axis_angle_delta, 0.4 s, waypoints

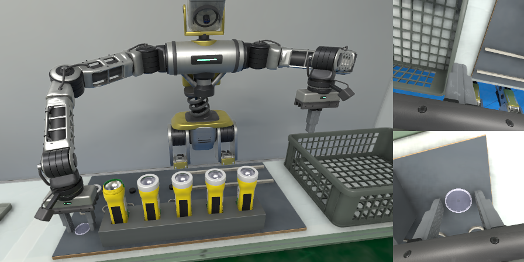R 488 -409 24, 0 0 -100, 0 -100 0, 48. L 378 284 219, 0 0 -100, -1 -100 0, 0. Base. Camera 957 -138 520, -89 10 -44, 12 99 -2

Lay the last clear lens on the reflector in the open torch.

right position: 0.0 0.0 -0.2; rotation: 0.13 0.96 0.26 0.2; gripper: 3.7
left position: 0.0 0.0 0.0
base: -0.1 0.0 0.0
